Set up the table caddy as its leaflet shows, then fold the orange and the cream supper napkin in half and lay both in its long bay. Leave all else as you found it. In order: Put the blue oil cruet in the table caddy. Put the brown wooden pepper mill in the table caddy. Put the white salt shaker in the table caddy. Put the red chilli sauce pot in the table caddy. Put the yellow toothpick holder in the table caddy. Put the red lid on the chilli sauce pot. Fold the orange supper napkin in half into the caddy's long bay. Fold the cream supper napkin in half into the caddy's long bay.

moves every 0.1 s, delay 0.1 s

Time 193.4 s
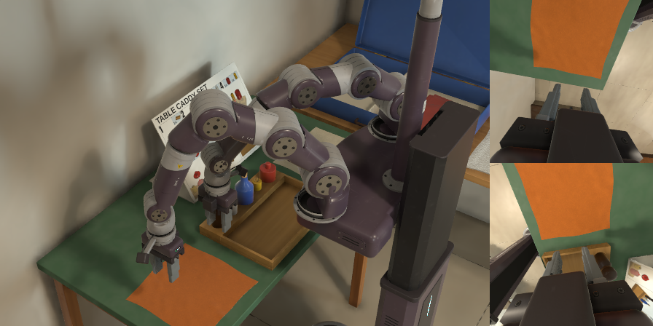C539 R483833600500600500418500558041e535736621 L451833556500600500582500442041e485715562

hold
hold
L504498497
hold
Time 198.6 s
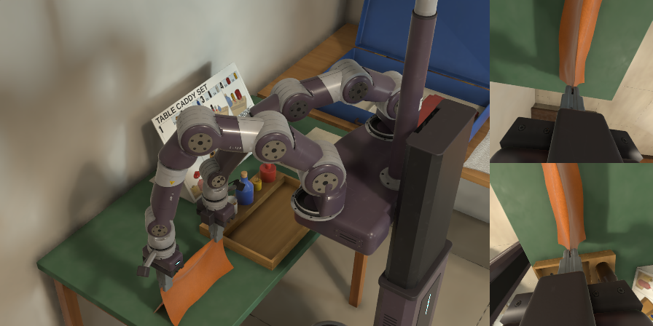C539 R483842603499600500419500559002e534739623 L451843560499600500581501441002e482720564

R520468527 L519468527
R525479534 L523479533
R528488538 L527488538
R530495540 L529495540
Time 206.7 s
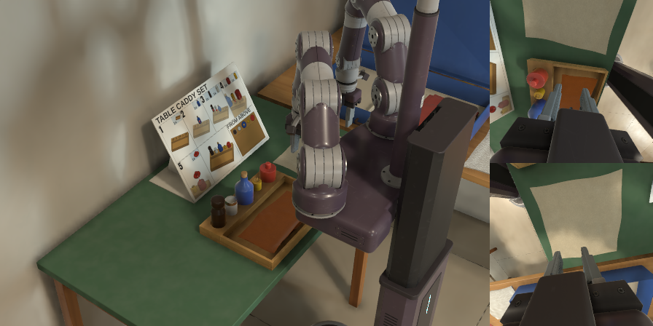C539 R584835728500600499422500563038e589713704 L548835686500600499578500437038e547724642

R516494544 L514495543501501500500
R513495537 L511496535
R509497525 L508497524
R506497515501500500503 L505498515501500499503
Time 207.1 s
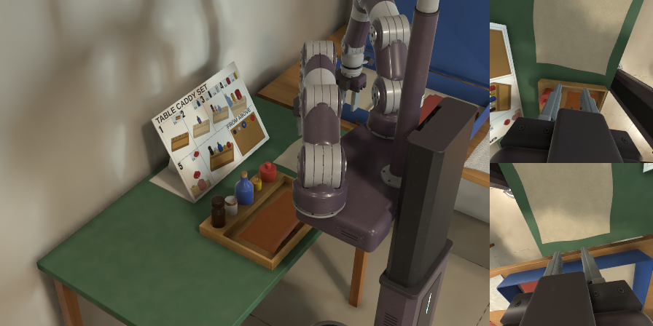C539 R590834744500600499423501563038e594716709 L553833703500600499577500436038e550734647

R503497507 L502499506
hold
hold
hold
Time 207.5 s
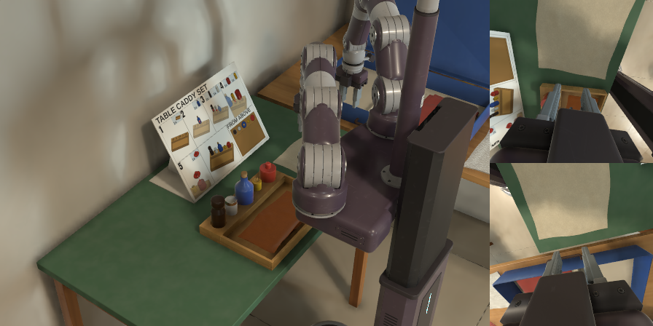C539 R591833746500600500423500563041e595717710 L554833704500600500577500436041e550736648

hold
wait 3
R500499498 L500498497
hold
R500498498 L500499498
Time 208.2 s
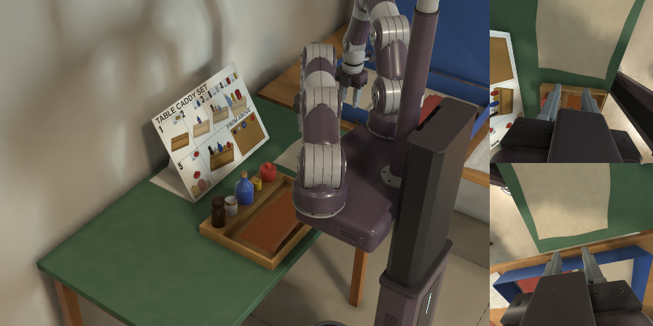C539 R590833746500600500423500563041e594717710 L554833704500600500577500436041e550735647

hold
hold
R500507498 L501507499
R499516498 L502516499
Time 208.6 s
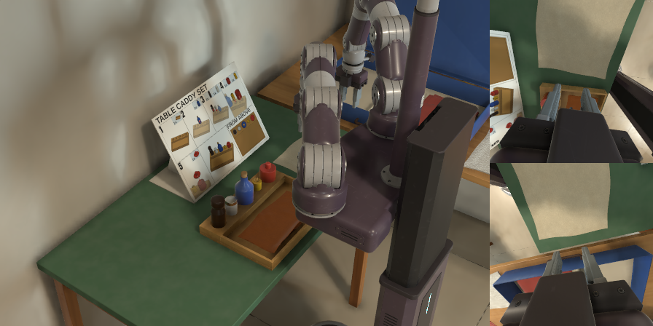C539 R590834746500600500423500563041e594718710 L554835704500600500577500436041e550736648

R499525499 L502525499
R499531498 L502533498
R498537498 L503538498
R498542498501501500500 L503542498
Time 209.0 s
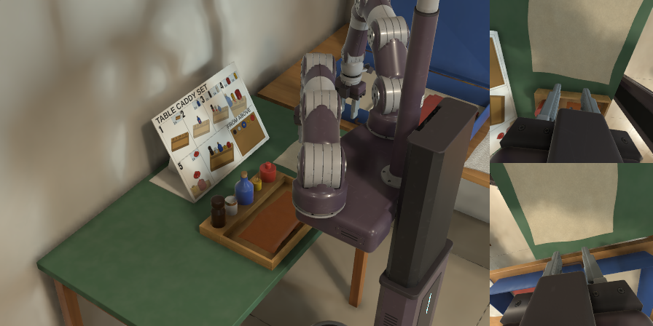C539 R590848746500600499423501563041e593728716 L555849704500600499577499436041e551747650

R499542498 L502543498
R499540498 L502542499
R499535498 L501536499
R500528498 L501529498501501500500
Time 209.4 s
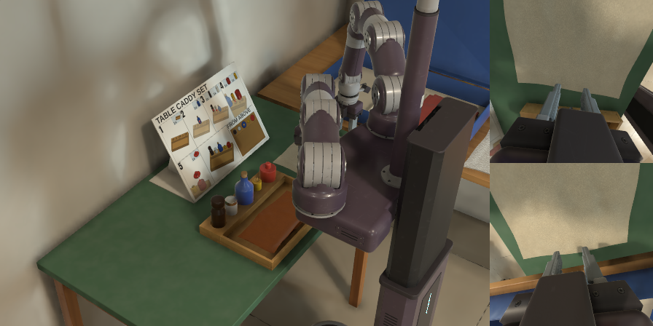C539 R589867746500600500423501564041e592744721 L555867704500600499577499436041e551764652

R500519498 L501521498
R500513499 L500514498
R500508499 L500508499
R500506498500500500500 L500506499
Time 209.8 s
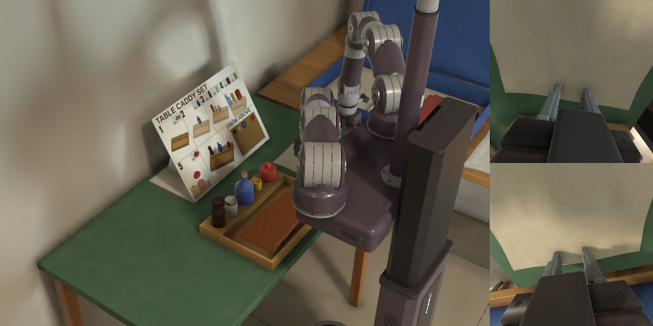C539 R589874746500600500423500564041e592751722 L555874704500600500577500436041e551772651

R500503499500500500497
L500504499500500500497
hold
L500504498500500500490
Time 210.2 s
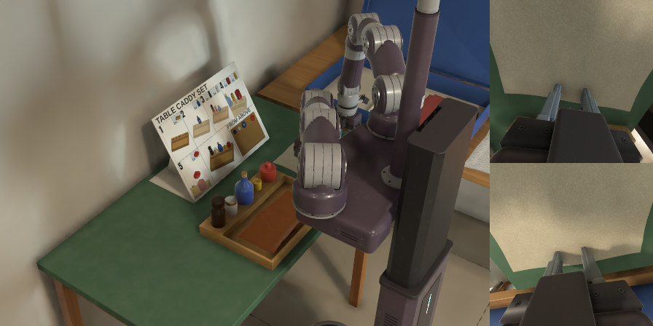C539 R589874746500600501423500564039e592751722 L555875704500600500577500436039e551773651

hold
L500504498500500500509
hold
hold
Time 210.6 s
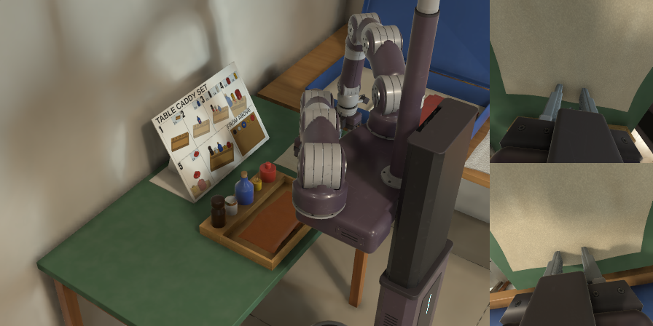C539 R589874746500600501423500564039e592751722 L555875704500600500577500436039e551773651

hold
R501504499499500500492 L500504498500500500491
R501504499499500500490 L500505498500500500490
R501504498500500500491 L500504498500500500490
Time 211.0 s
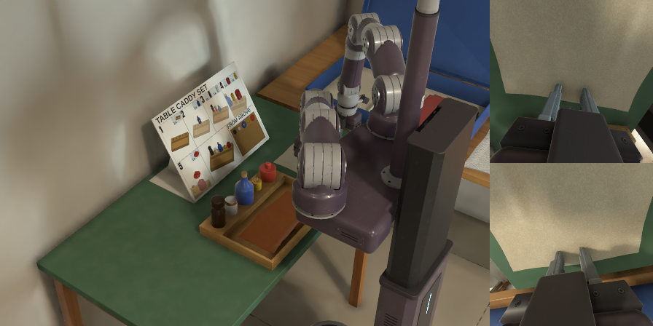C539 R589874746500600500423500564030e592752722 L555875704500600500577500436031e551773651

R501503498500500500490 L500504498500500500490
R500504498499500500492 L500504498500500500490
R499504499499500500490 L500505498500500500490
L500504498500500500490
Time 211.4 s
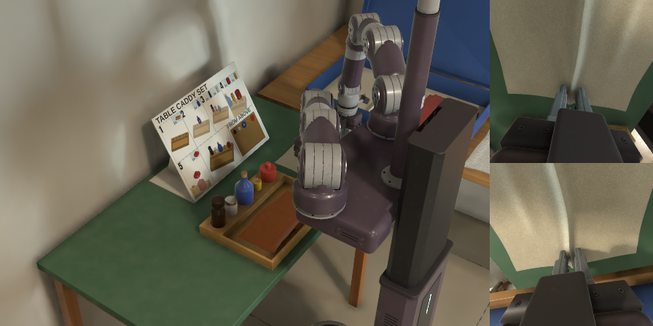C539 R589874746500600500423500564012e592752722 L556875704500600500577500436013e552773651

R500503498500500500494 L500504498500500500493
R500502498500500500494 L500503498499500500494
hold
L499502497500500500500
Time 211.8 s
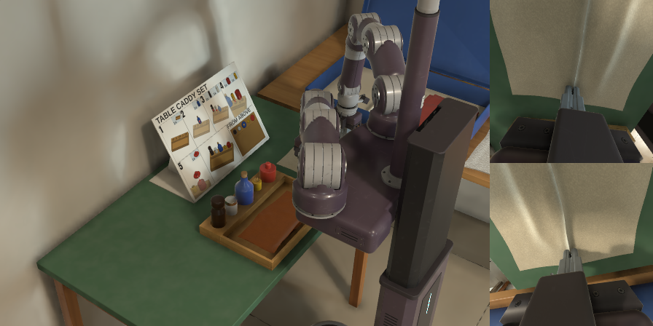C539 R589874746500600501423500564003e592751722 L556875704500600500577500436002e552773651

hold
hold
R500498498 L500498497
R500493498 L500493497
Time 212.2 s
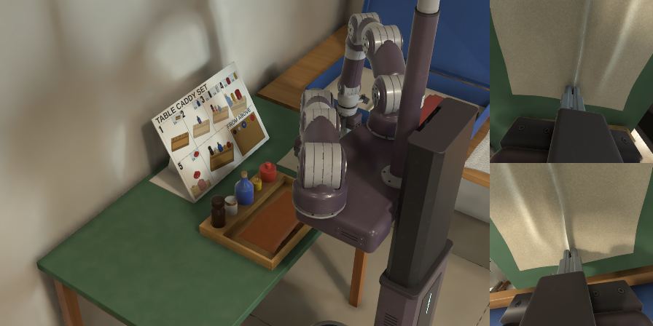C539 R589874746500600500423500564003e592751722 L556874704500600500577500436002e552772651

R500485499500500500495 L500485499
R500477498 L500478498
R500470498 L500471497
R500464498 L500464498
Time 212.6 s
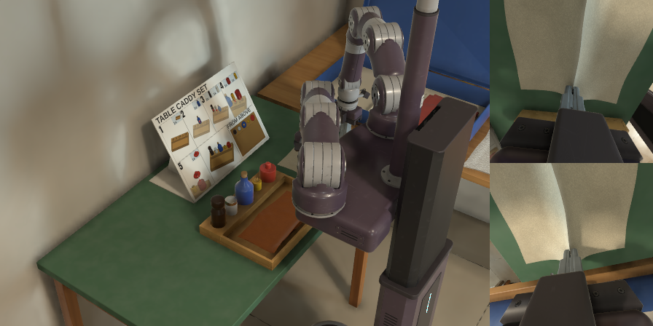C539 R589865746500600501423500564002e592742720 L556866704500600500577500436002e552762651

R500458498 L499458498
R499454498 L498454496
R495452494 L495452492
R491453488 L491453487
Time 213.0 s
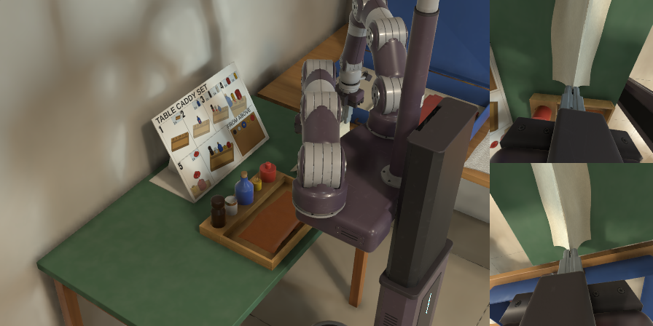C539 R588845744500600501423499564002e592725714 L555846703500600500577500436002e551743649

R486458480 L486458479499499500500
R481466474499499500500 L480466473
R475478468 L475478466499499500500
R471489463499499500500 L471489462
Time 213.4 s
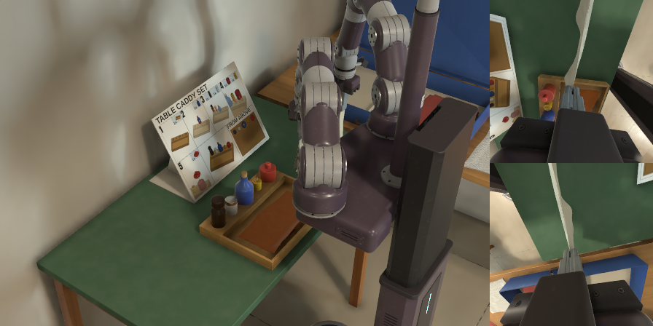C539 R580831734500600500423500563002e587712703 L546832692500600500577500437002e546725642

R470495461 L470495460499499500500
R469498460500499500500 L470498459
R470500460500498500500 L470500458499499501500
R470501460 L469500458499498501500
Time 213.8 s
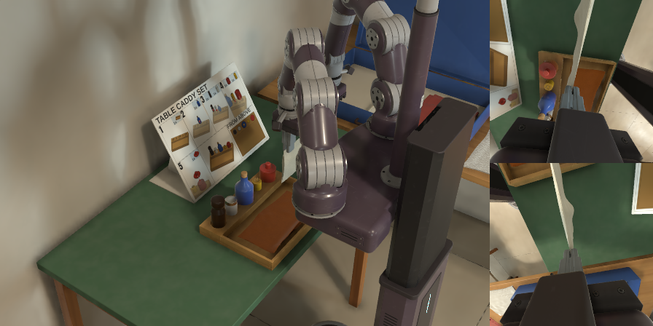C539 R567830717501600501421501562002e578708694 L533831675500600500578500438002e538716635

R469501460499499501500 L469500459
R469501460 L470501459499499501500
R469501460500499501500 L470501458499499501500
R470502460500498501500 L470501459
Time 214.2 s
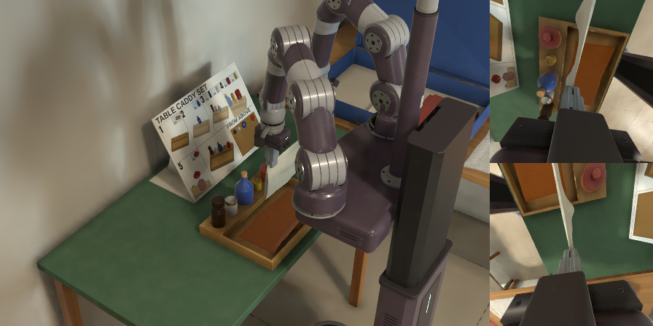C539 R553831700501600500420500561002e567707684 L519831657500600500580500439002e529711627

R470503461 L470502460499499501500
R471503462 L471503461
R475503466 L475502466
R479502472 L479501471
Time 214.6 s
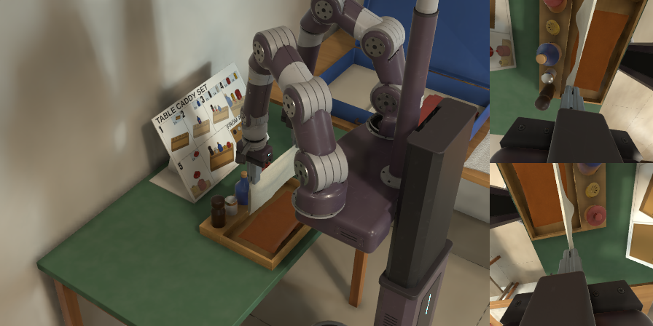C539 R540832684500600500420500560002e558708673 L507832641500600500580500440002e519709620

R484502478 L483501477499499501500
R489502483 L488501483
R493501488 L492501488
R496501493 L495500492
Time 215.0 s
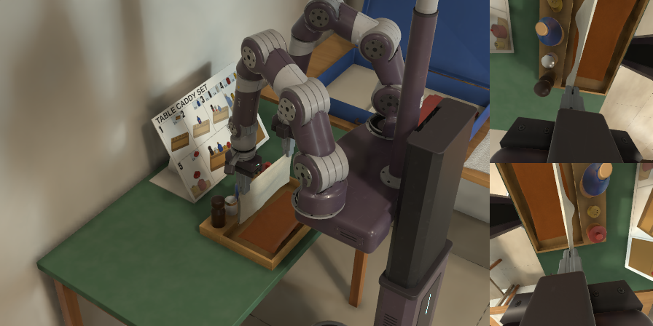C539 R534833676500600500420500560002e554709667 L501833633500600500581500441002e514709616

R498500497
L500499499
hold
R502500500
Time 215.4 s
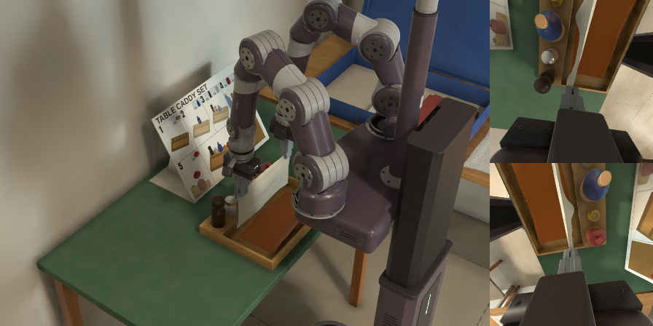C539 R533833675500600500420500560002e554709667 L500833632500600500581500441002e513709615

hold
R501501500 L500500500
R499507502 L498506501
R497514504 L496513503
R495518505 L495518505
